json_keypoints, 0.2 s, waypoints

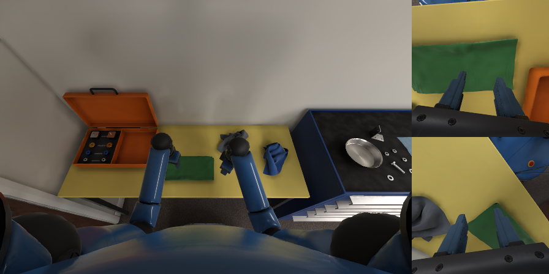R 410 -98 132, 6 8 -99, -84 54 0, 46. L 441 164 108, 4 -1 -100, 25 97 0, 49. Base. Head 0 57. Camera 100 0 887, 54 0 -84, 0 -100 0
{"right": {"points": [403.3, -107.7, 251.3, 438.0, -115.6, 132.0, 382.6, -80.2, 131.7]}, "left": {"points": [436.0, 165.8, 227.5, 449.2, 197.7, 107.6, 432.3, 131.1, 107.7]}, "base": [0.0, 0.0, 0.000], "head": [0.000, 1.001]}

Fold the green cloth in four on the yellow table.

{"left": {"points": [448.3, 135.3, 222.3, 455.4, 168.5, 102.2, 446.7, 100.3, 102.5]}, "base": [-0.2, -0.2, 0.000]}
